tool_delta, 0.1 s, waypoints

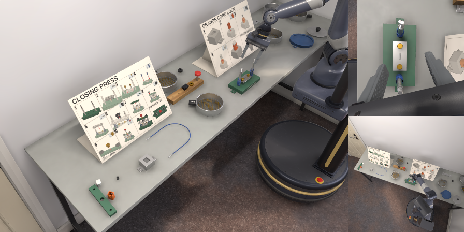R 388 904 1324, -32 92 -21, -87 -20 44, 60. Base. Camera 1060, 0 71 71, 100 0 0

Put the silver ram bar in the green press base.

R478497476498495482500 B500499500
